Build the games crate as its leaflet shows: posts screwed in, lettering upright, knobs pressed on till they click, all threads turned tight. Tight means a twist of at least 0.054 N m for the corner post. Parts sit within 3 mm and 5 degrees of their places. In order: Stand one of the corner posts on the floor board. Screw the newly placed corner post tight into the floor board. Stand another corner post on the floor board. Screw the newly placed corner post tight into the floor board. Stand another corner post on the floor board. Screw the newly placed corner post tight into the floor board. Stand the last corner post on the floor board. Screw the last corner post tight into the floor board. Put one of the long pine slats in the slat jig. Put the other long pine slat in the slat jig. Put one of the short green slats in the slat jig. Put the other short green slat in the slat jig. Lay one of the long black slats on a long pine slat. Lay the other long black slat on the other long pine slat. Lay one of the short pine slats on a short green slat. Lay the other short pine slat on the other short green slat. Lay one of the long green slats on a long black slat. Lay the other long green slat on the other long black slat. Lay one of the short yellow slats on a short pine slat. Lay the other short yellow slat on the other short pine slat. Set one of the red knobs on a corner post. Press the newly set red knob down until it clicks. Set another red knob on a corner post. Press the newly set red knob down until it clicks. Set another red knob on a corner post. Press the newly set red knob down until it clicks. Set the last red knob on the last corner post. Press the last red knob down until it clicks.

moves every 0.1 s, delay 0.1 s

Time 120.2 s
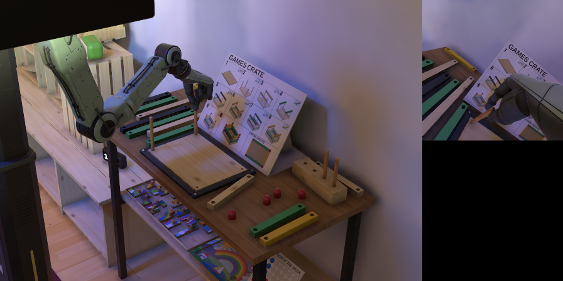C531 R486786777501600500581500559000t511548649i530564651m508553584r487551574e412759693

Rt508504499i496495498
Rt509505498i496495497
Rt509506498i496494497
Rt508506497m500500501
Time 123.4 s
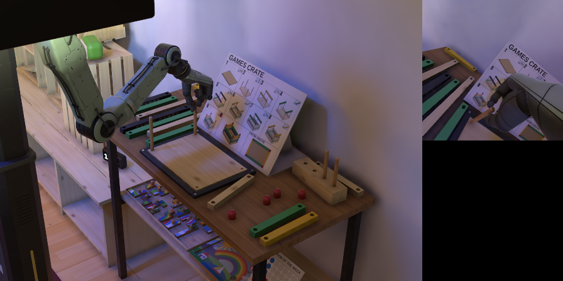C531 R486786777501600500581500559004t512539649i529571651m508554585r486551575e412759693

Rt499508500i502493499
Rt505509499i497492498
Rt508509499i495491498
Rt508504500i496495499
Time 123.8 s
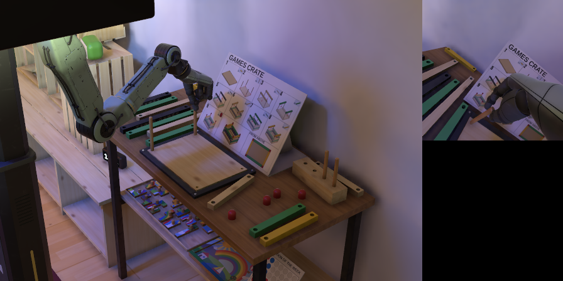C531 R486786777501600500581500559000t510549649i532563650m508554585r486551575e412759693

hold
Rt507503499i497496498
Rt507503499i496496498
Rt508503498i496495497
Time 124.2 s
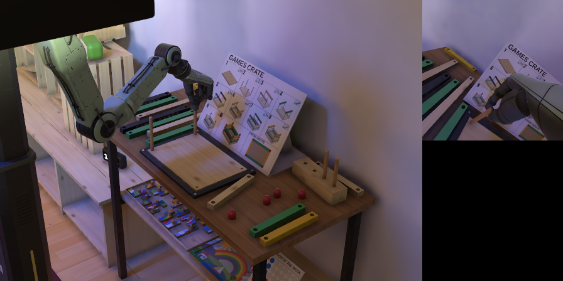C531 R486786777501600500581499559000t511548649i529565651m508554585r486551575e412759693

Rt508503498i496495497
Rt509504498i497495497
hold
Rt508506499i499494499
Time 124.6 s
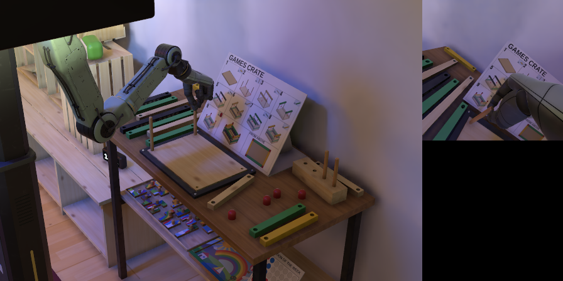C531 R486786777501600500581500559000t515546648i523565650m508554585r486551575e412759693

Rt505496501i499504501
Rt505493501i499507501
Rt504492500i499508500
Rt499496500i502504500
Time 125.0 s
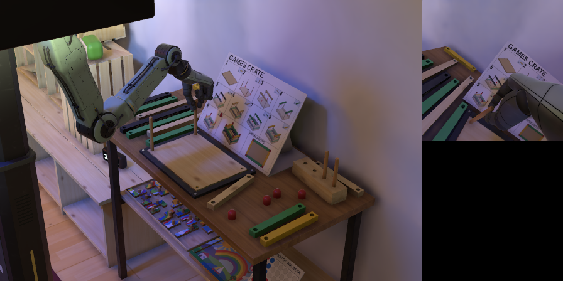C531 R486786777500600500581500559002t519540649i522570651m508554585r486551575e412759693

Rt492501500i507500500
Rt488505500i511495500
Rt489507500i510493500
Rt495507500i504493500
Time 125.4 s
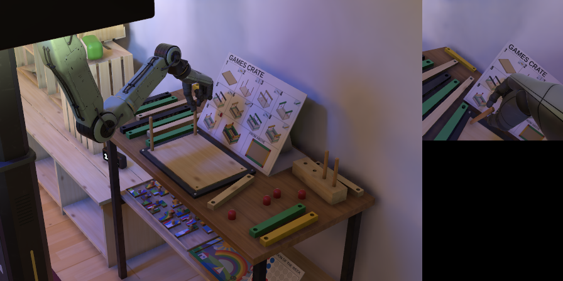C531 R486786777501600500581500559001t509541649i531570651m508554585r486551575e412759693

Rt503508500i498493499
Rt508509499i495491498
Rt509506500i496494499
Rt507503500
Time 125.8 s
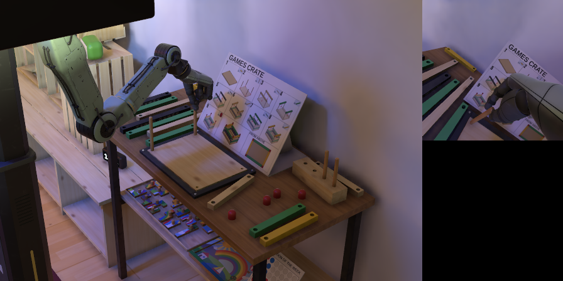C531 R486786777501600500581500559000t510549649i531563651m508554585r486551575e412759693

Ri497496498
Rt507503499
Rt508504498i497495497
Rt509504498i496495497
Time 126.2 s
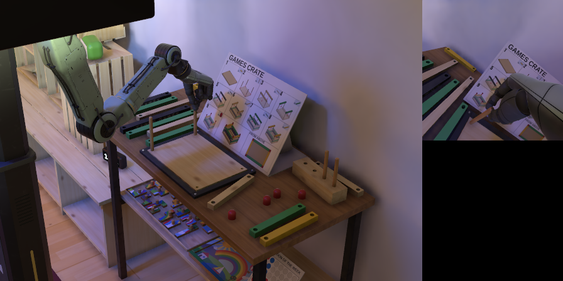C531 R486786777501600500581500559000t512547649i528565651m508554585r486551575e412759693

Rt508504498i496495497
Rt508505498i496494497
Rt508505498i498494498
Rt505496501i498503501
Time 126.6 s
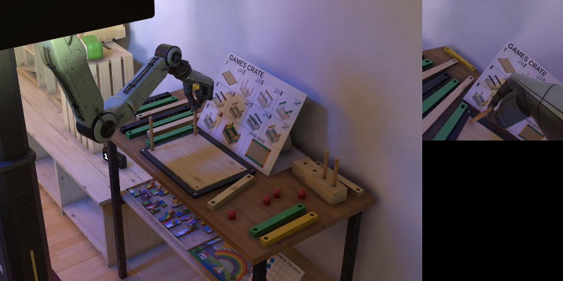C531 R486786777501600500581500559000t515546648i522565650m508554585r486551575e412759693

Rt505494501i499506501
Rt504493501i499507501
Rt501496500i501505500
Rt495499500i506502500
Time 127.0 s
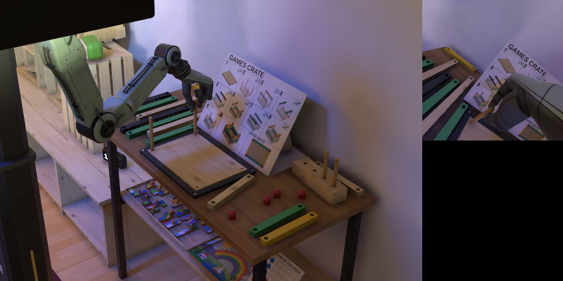C531 R486786777501600500581500559004t519539649i521571651m508554585r486551575e412759693

Rt489503500i510497500
Rt488507500i511494500
Rt492508500i506493500
Rt500508499i500493499
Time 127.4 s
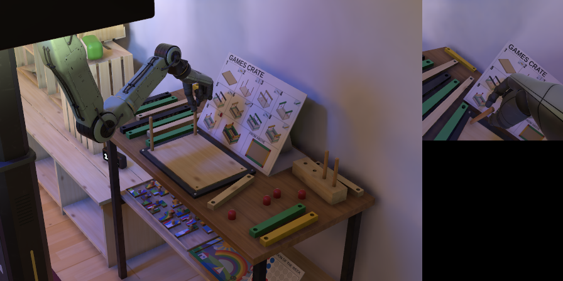C531 R486786777501600500581500559000t507542650i533568651m508554585r486551575e412759693

Rt507509499i496491498
Rt509508499i495491498
Rt507503500i496495499
Rt506502500i497496498
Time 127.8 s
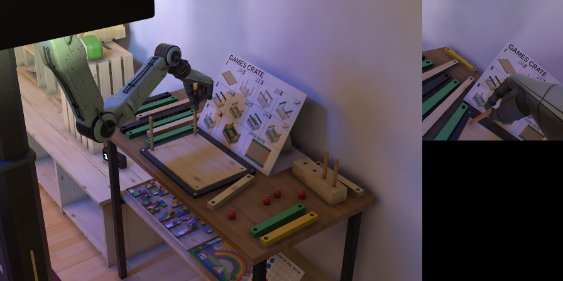C531 R486786777501600500581499559000t511550649i530563651m508554585r486551575e412759694

hold
Rt507503499i497496498
Rt508503498i496495497
Rt509503498i496495497
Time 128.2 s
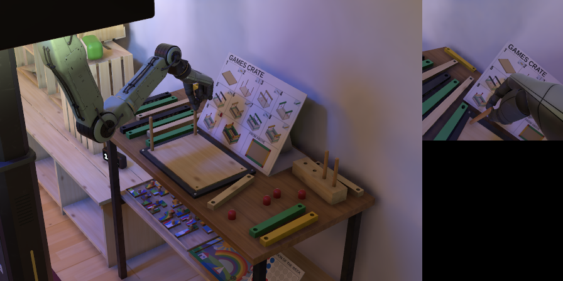C531 R486786777501600500581500559000t513548649i527565651m508554585r486551575e412759693

Rt509504498i497494497
Ri498494498
Rt508505499
Rt505495501i499504501
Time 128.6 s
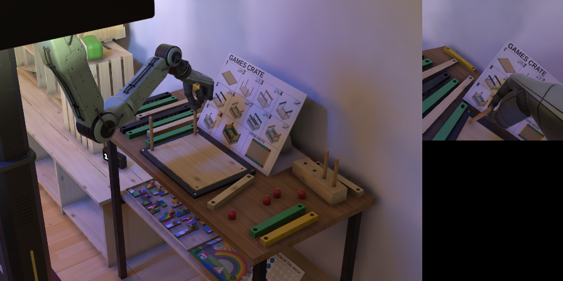C531 R486786777501600500581500559000t515547648i522565650m508554585r486551575e412759693

Rt504491501i499508501
hold
R499501502t498497500i503504500
Rt491502500i508499500
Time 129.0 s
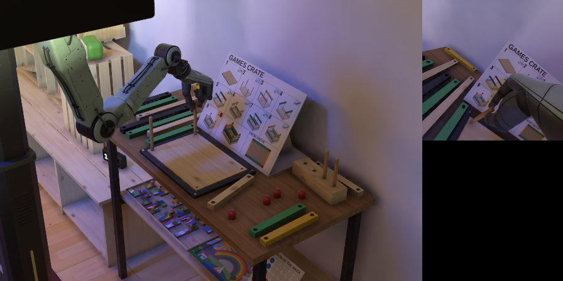C531 R485786777501600500581500559005t519538649i521572651m508554585r486551575e412759693

Rt488506500i511495500
Rt490507500i509494500
Rt497507499i503493499
Rt504508499i498492498
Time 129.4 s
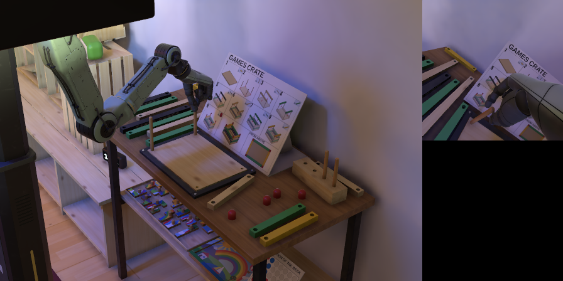C531 R486786777500600500581500559000t506544649i534567651m508554585r486551575e412759693

Rt508509499i495491498
Rt508504500i496495499
Rt507503500
Rt507503499i498496498
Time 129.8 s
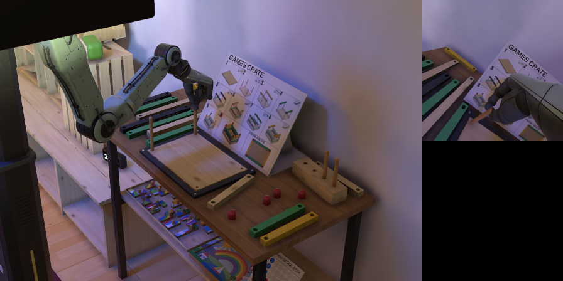C531 R486786778501600500581500559000t510549649i530563650m508554585r486551575e412759694

Rt507503499i497496498
Rt508503499i496496498
Rt509504499i496495498
Rt509505498i496495497
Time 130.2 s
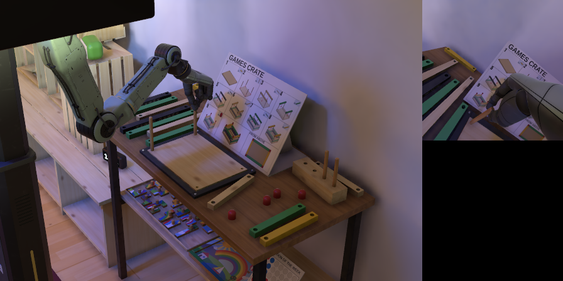C531 R486786777501600500581500559000t513547649i526565651m508554585r486551575e412759693

Rt509506498i497494498
Rt509506498i499494498
Rt505497501i499503501
Rt505494501i499506501
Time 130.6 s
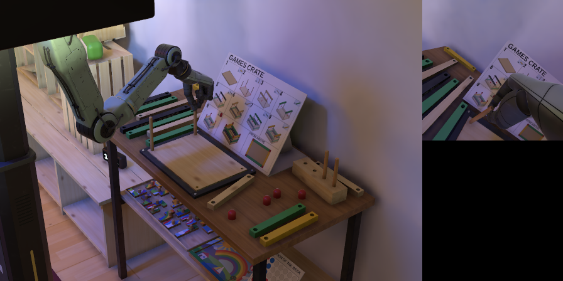C531 R486786777501600500581500559000t516545649i522565650m508554585r486551575e412759693

Rt504493500i499507500
Rt500496500i501505500
Rt493500500i506501500
Rt489504500i511497500
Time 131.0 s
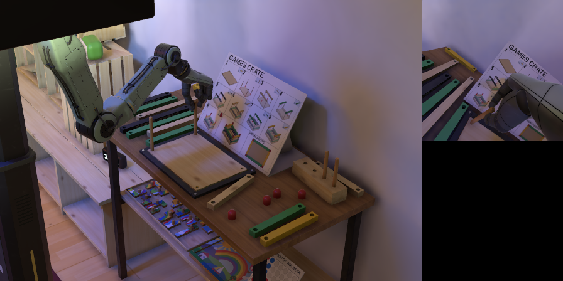C531 R485786778501600500581500559006t518538649i522572651m508554585r486551575e412759693

Rt489507500i511493500
Rt494508500i506493500
Rt501508500i499493499
Rt507509499i495491498
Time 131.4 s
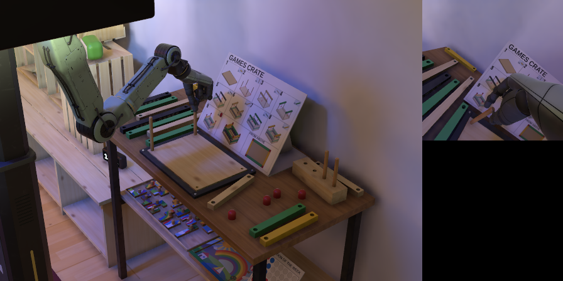C531 R486786777501600500581500559000t506545650i534566651m508554585r486551575e412759693

Rt508508499i495492498
Rt508504499i497495498
Ri497496498
Rt508503499
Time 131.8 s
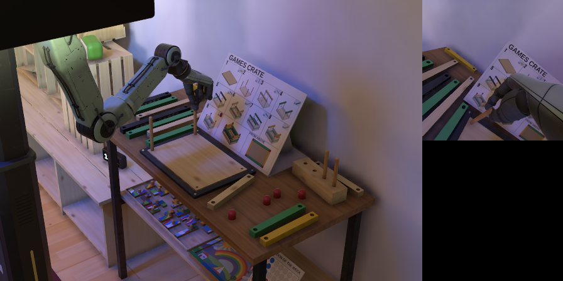C531 R486786777501600500581499559000t510548649i530564651m508554585r486551575e412759693

Rt508503499i497496498
Rt508503498i497495497
Rt509504498i496495497
Ri496495498
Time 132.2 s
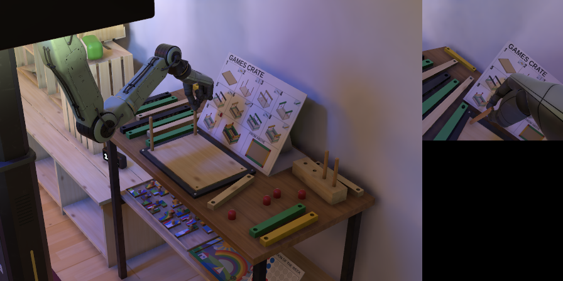C531 R486787777501600500581500559000t514547648i526565650m508554585r486551575e412759693

Rt509505498
hold
Rt505495501i499505501
Rt504492501i499508501
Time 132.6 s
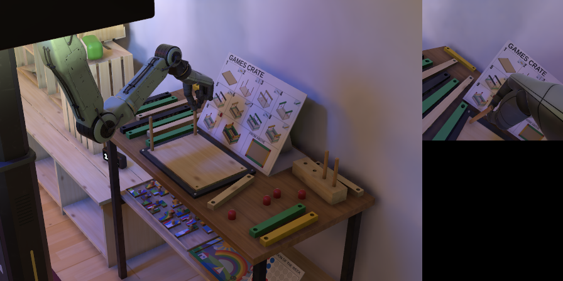C531 R486787777501600500581500559000t516545648i522565650m508554585r486551575e412759693

Rt503493501i500507500
Rt497498500i505503500
Rt490503500i509498500
Rt488506500i511495500
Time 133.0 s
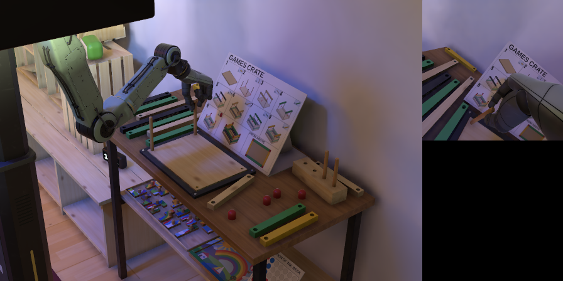C531 R485786778501600500581500559005t517538649i525572650m508554585r486551575e412759693

Rt491508500i507493500
Rt499508500i502493499
Rt505509499i497492498
Rt508509499i495491498
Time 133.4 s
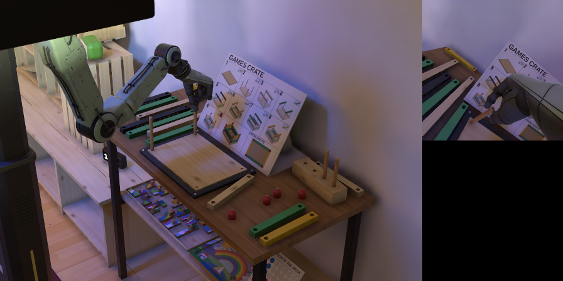C531 R486786777501600500581500559000t507547649i533564650m508554585r486551575e412759693

Rt508504500i496495499
hold
R500502499t506502499i497496498
Rt507502499i497496498
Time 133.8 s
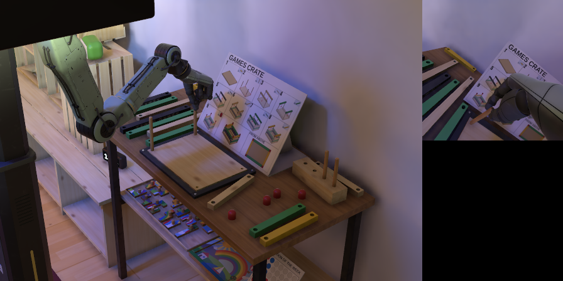C531 R486786777501600500581499559000t511549649i530564651m508554585r486551575e412759694

Rt508503498i496496497
Rt508503499i496495498
Rt508503499i496495498
Rt509504498
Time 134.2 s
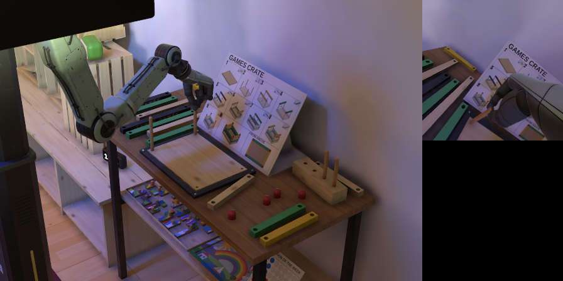C531 R486787777501600500581500559000t515548648i524566650m508554585r486551575e412759693

hold
Rt504495501i499504501
Rt504492501i499507500
Rt504492501i499508500
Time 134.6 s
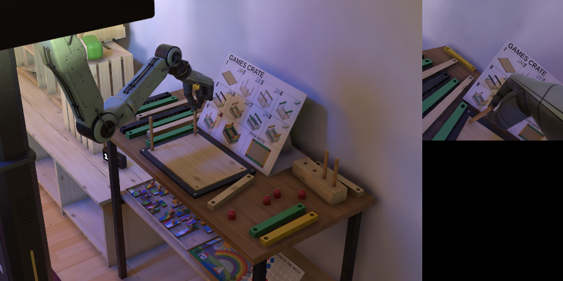C531 R486787777501600500581500559000t516544648i522567651m508554585r486551575e412759693

Rt499496500i502504500
Rt492501500i507500500
Rt488505500i511495500
Rt489507500i510493500
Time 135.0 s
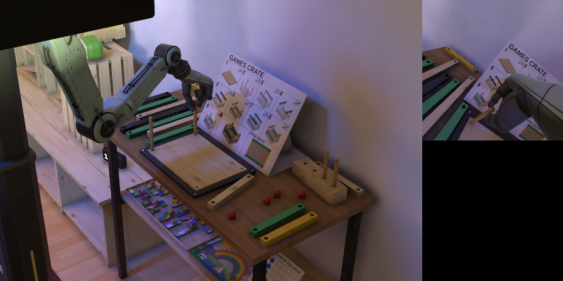C531 R486787777501600500581500559004t514539649i527572650m508554585r486551575e412759693

Rt496507500i505493500
Rt503508500i499493499
Rt508509499i495491498
Rt509505500i495494499
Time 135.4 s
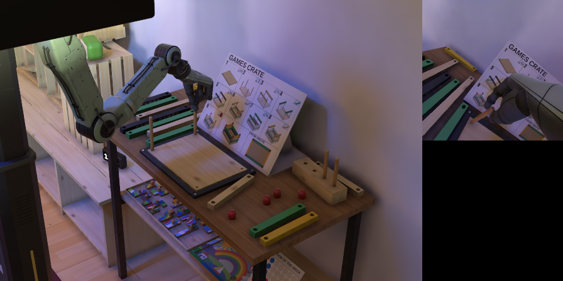C531 R486786777501600500581500559000t509548649i533563650m508554585r486551575e412759693

hold
Ri497496498
Rt507504499i497495497
Rt508504498i497495497
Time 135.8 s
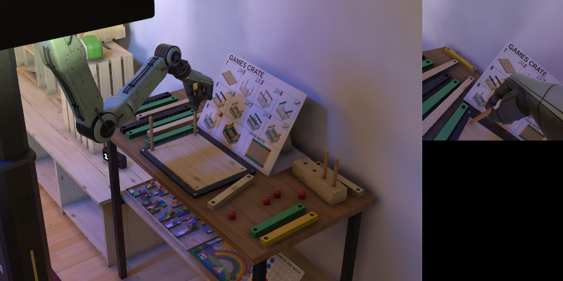C531 R486786777501600500581499559000t511547650i529565651m508554585r486551575e412759693

Rt508504498i496495497
Rt509505498i496494498
Ri497494498
Rt509506498
